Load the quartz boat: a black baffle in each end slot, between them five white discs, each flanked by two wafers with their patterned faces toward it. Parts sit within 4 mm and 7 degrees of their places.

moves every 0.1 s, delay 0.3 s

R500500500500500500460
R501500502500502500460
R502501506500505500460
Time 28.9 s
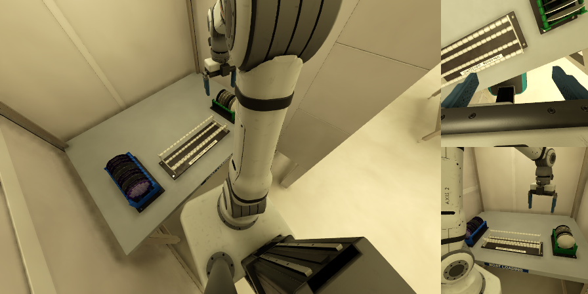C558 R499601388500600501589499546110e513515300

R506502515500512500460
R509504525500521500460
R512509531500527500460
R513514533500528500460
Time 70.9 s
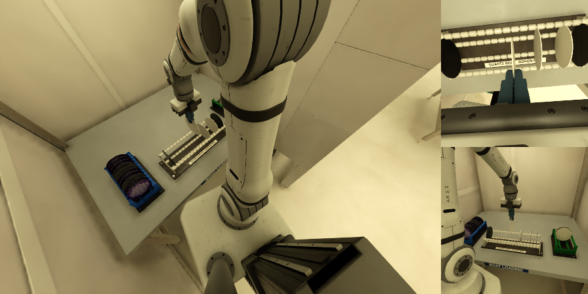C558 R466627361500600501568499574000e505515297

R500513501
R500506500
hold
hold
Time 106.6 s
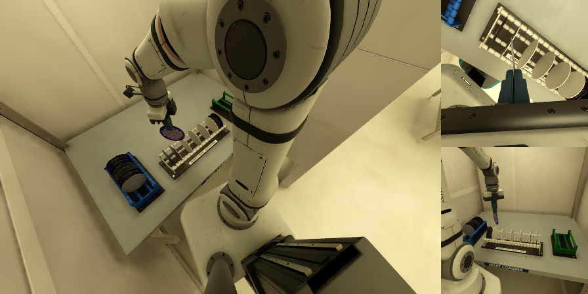C558 R455611348499600500517500599000e511513285

R540516546500526499500
R531528536501520499500
R518538522501512500500
R508545509501506500500
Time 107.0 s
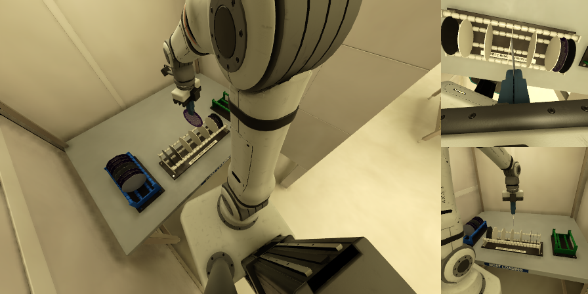C558 R473613368500600500555500583000e509515294

R502545503
R501538501
R500529500
R500519500
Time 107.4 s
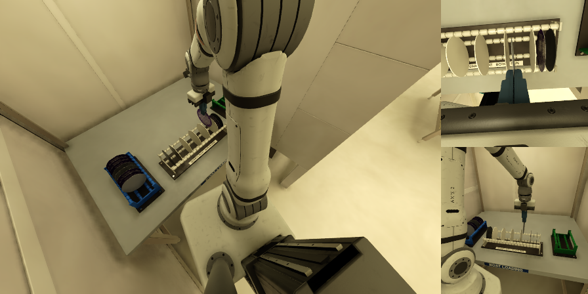C558 R480629376500600500568500574000e506517305

R500511499
hold
R500501500
hold
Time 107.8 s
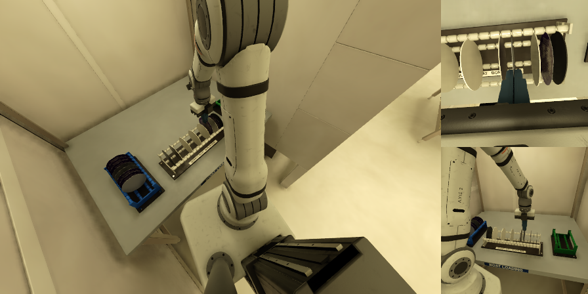C558 R480640376500600501568500574000e504519311

hold
R500501500
R500503500
R500505500
R500506500
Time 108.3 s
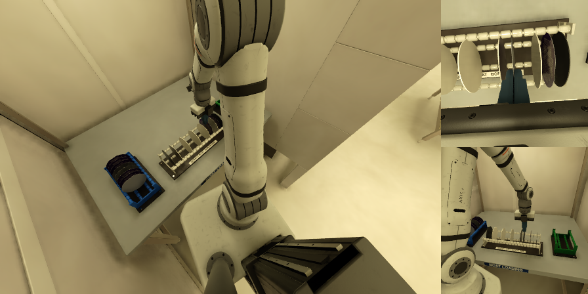C558 R480640376500600501568499574000e504519311

R500506499
R500506500
R500506500
R500506500
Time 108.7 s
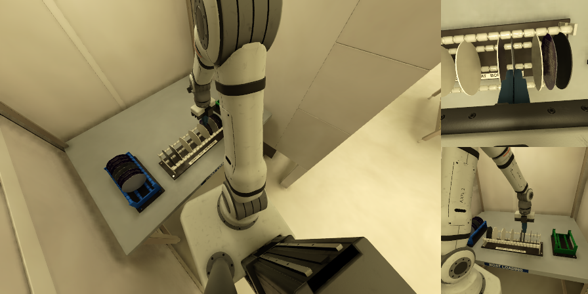C558 R480643376500600501568500574000e504520312

R501504499
R501502500
hold
hold
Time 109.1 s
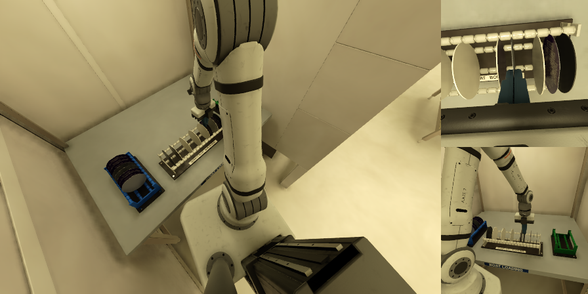C558 R480645376500600501568500574000e503520314

R500500500500500500510
R500500500500500500509
hold
hold
R500496500
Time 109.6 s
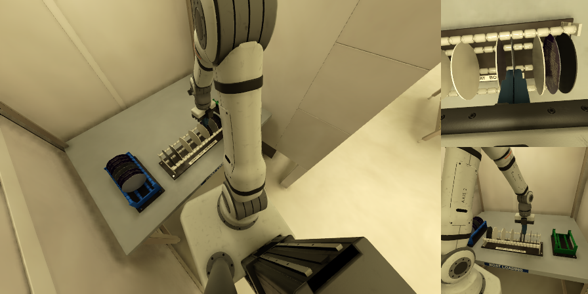C558 R480645376500600501568500574006e503521314

R500490500
R499479499
R498469498500499500500
R492465492500495500500
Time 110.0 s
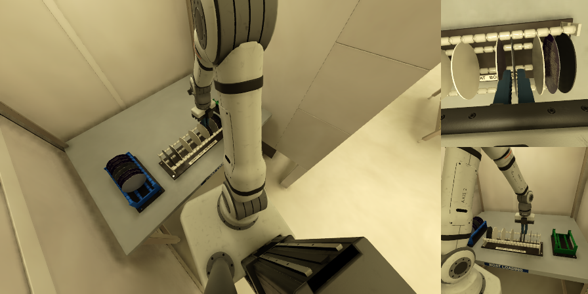C558 R480644376500600501568500574008e503520313

R482469482500489500500
R471479470500482500500
R463488461500476500500
R458495456499473500500
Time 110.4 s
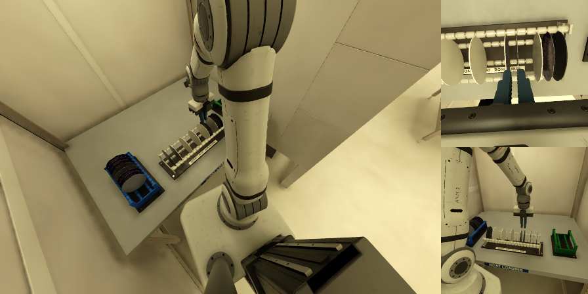C558 R476631373500600501562499578008e506517303

R456499454499472500500
R456500454499472500500
R456500454500472500500
R456500454500472501500
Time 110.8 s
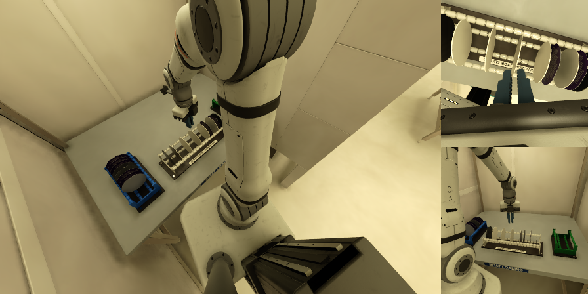C558 R460628356500600501531499595008e505515294

R456501455499472501500
R456501455499472501500
R455501455499473500500
R455500454500473500500
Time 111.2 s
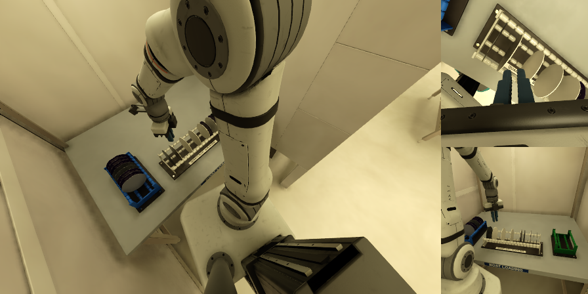C558 R442628337500600501492499600008e502515290

R455500454499472501500
R456502455499472501500
R457506457499473501500
R462513463500477501500
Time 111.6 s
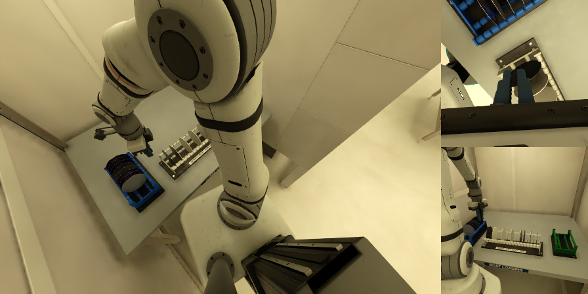C558 R424628319500600501455499589008e495516288

R472522472500483501500
R484528484499490500500
R493530494499496500500
R498527499
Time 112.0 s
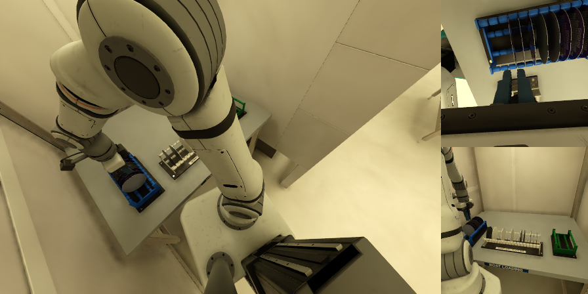C558 R409632304499600501429499570008e483519286

R500521500
R500514500
R500508500
R501503500
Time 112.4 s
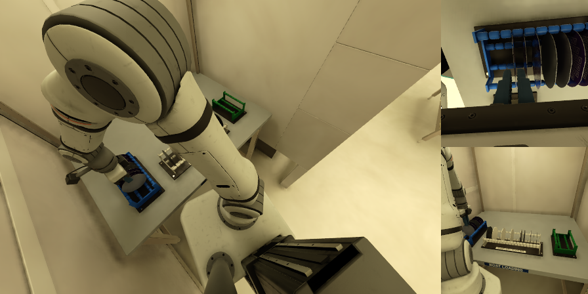C558 R408643302500600500426499568008e476522287

hold
R500500500
hold
hold
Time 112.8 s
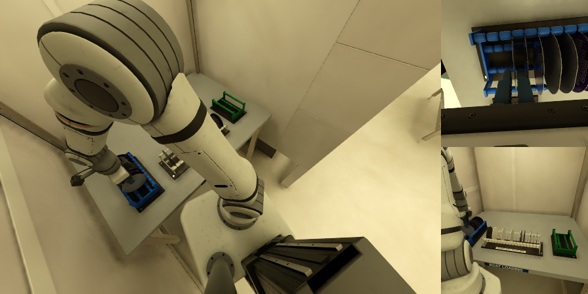C558 R408645302499600500426499568008e474523288

R500499500500500500492
hold
R500500500
hold
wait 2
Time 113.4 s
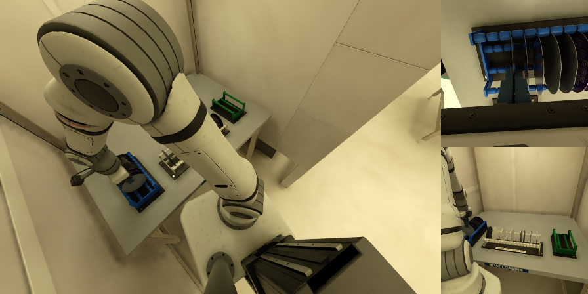C558 R408645302499600500426499568000e474523288

R500497500
R500490500
R500475500
R500457500
R500446500
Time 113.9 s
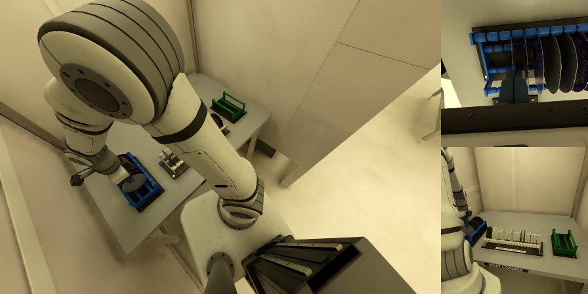C558 R408644302499600500426499568000e475522287

R500444500
R504451504500502500500
R511462512500507500500
R523474523500513500500
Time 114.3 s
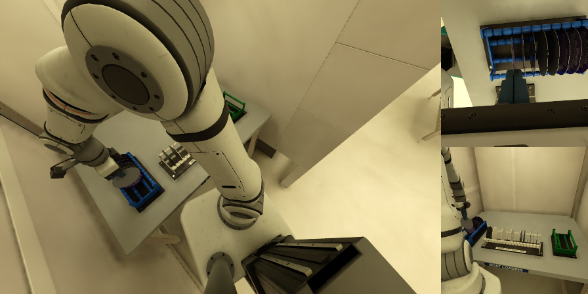C558 R408624302499600501427499568000e486518285

R533485534500520500500
R541493542500524499500
R544498545500526499500
R544500546500527499500
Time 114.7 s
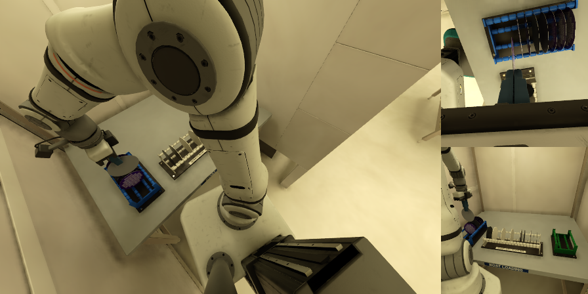C558 R416612311499600501439499579000e498515285

R544500546500527500500
R545500546500527500500
R545501546501527499500
R545501546501527499500
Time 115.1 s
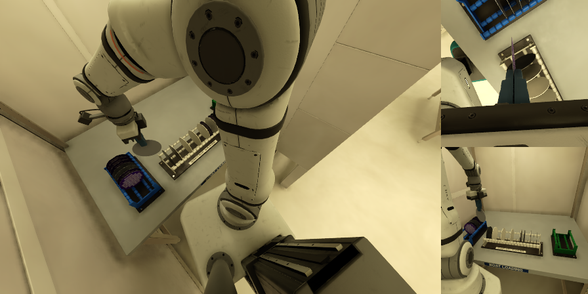C558 R434611329499600500472500596000e506514285

R545501547501527499500
R545500547500527499500
R545500547500527499500
R544501547501527499500
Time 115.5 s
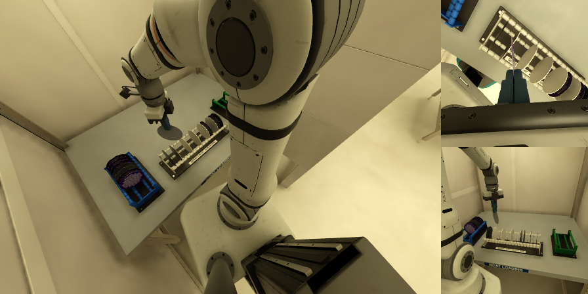C558 R452612348499600500510500600000e510514286

R545502547501526499500
R543507544501525499500
R539516541500523499500
R529527531500518499500
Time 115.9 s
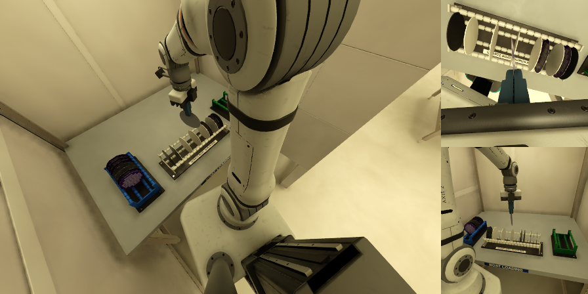C558 R470612366500600500546500589000e510514291

R517539519501511500500
R508545508501505500500
R503545503
R500538501
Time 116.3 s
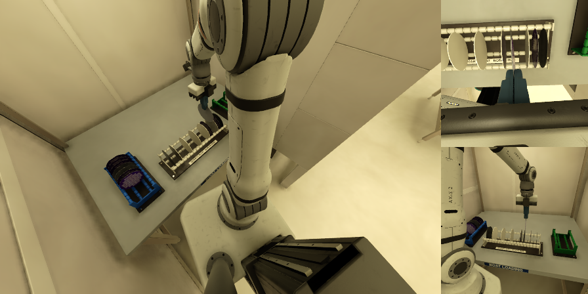C558 R483622379500600500567500574000e508516302

R500530500
R500519499
R500510500
R500504500
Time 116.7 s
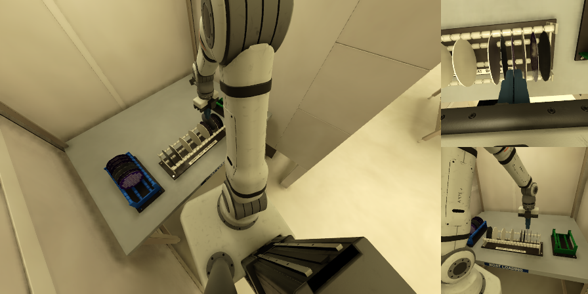C558 R483637380500600500568500574000e506519311

R500501500
hold
hold
R500501500
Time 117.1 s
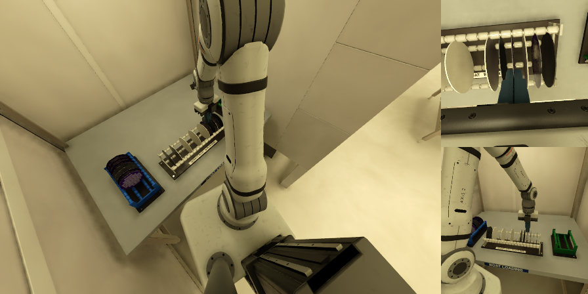C558 R483640380500600501568500574000e505520313

R501503499
R501505499
R501505499
R500506500
R500506500
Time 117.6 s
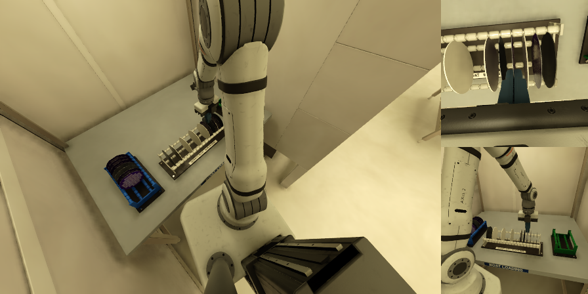C558 R484641379500600501568500574000e505520314

R500506500
R500506500
R500505500
hold
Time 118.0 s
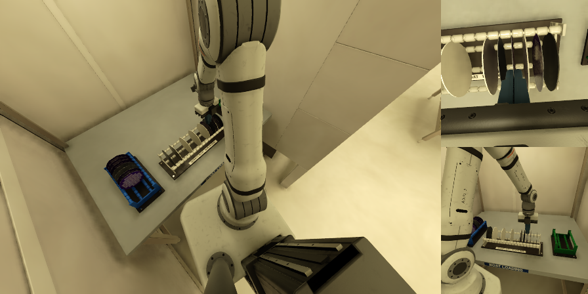C558 R484644379500600501568500574000e504521315

hold
R501500499500500500510
R501500500499500500509
hold
hold
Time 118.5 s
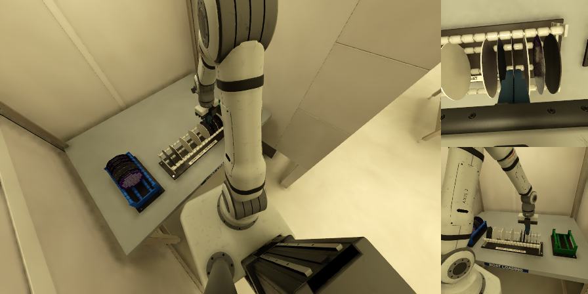C558 R484645379499600501568500574000e504521316

R500499499
R499494500
R499486500
R499475499
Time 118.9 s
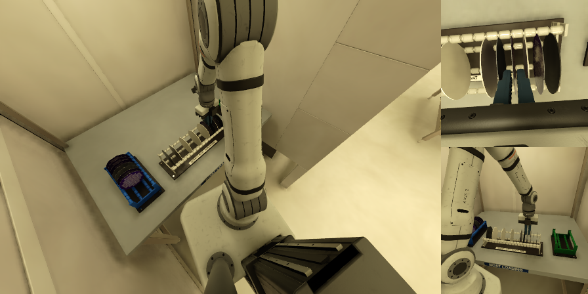C558 R484645379500600500568500574008e504521316

R497466496500498500500
R487466488501492500500
R475472477500486500500
R464483466500480500500
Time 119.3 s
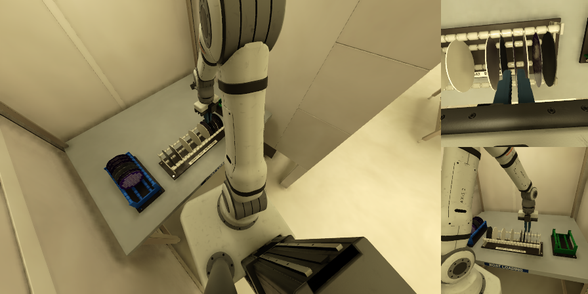C558 R483636379500600500567500574008e506519310

R457491459500475500500
R453497455500473500500
R451499454499472500500
R451500455499472500500
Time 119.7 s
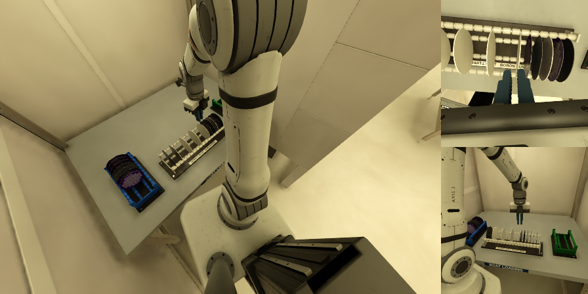C558 R470628367500600501546499589008e505516299

R451501455499472501500
R451501454500472501500
R451500454500472501500
R451500454499472501500
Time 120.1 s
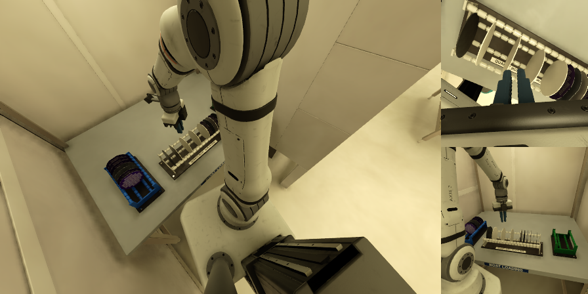C558 R450628348501600501508499600008e502515293

R450501455499472501500
R450501455499472501500
R450501455500472500500
R452504455500473500500
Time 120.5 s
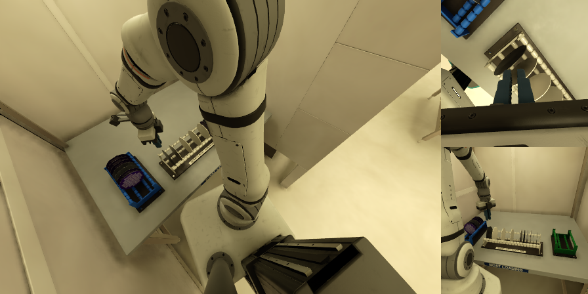C558 R430628330500600501469499595008e496516291

R454508457499474501500
R464516467499480501500
R475524478499486501500
R487530489499493501500
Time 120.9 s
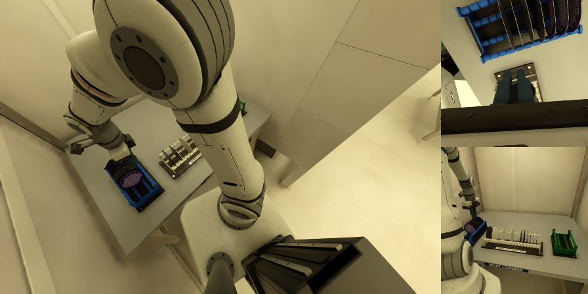C558 R411629312500600501436499577008e485519288

R494529495
R499524499
R500519500500500500500
R500512501
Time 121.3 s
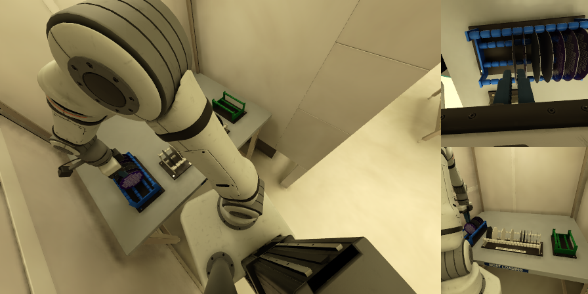C558 R404640305499600500426499568008e475523289

R500506500
hold
hold
hold
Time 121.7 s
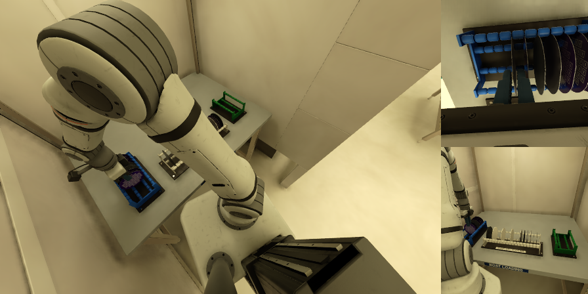C558 R404645305500600500426500568008e472524289

R500500500500500500492
hold
hold
hold
hold
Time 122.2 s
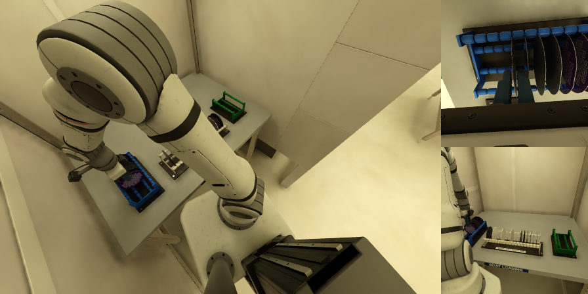C558 R404645305499600500426499568006e471524289

hold
R501496500
R501490500
R500477500
R500459500
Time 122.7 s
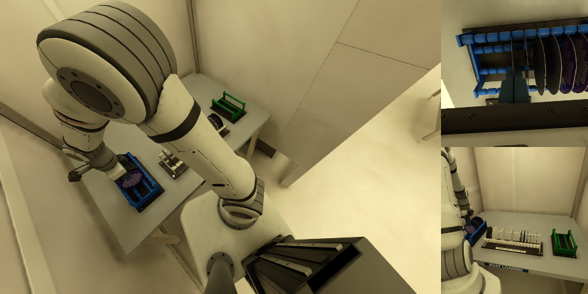C558 R404645305499600500426499568000e472524289

R500447500
R501444500
R504451504500503500500
R512461511500508500500
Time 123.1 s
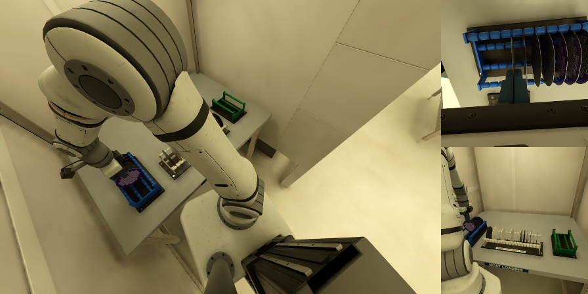C558 R404633305499600500426499568000e480520287

R524472522500516500500
R537484533500525499500
R545492542500532499500
R549497546500535499500
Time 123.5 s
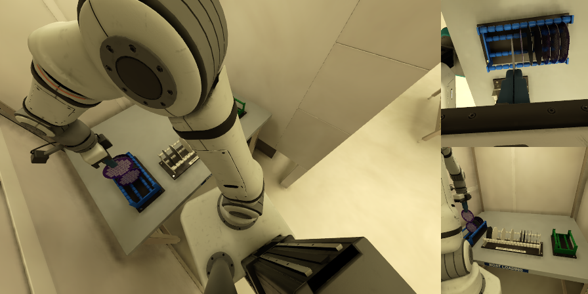C558 R407615308499600500432499573000e491517286

R551499546500535500500
R551500546500535500500
R551501547501535499500
R551501547501535499500
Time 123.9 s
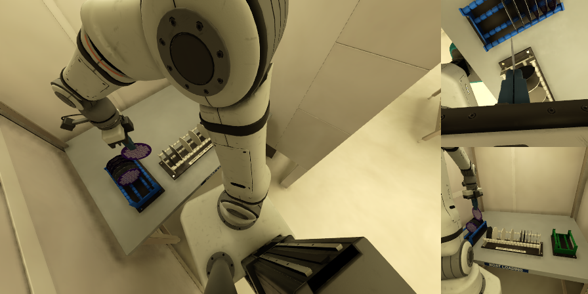C558 R426611325499600500470500595000e503514286

R551501547501536499500
R551501547500536499500
R548506545500534499500
R544515542500531499500
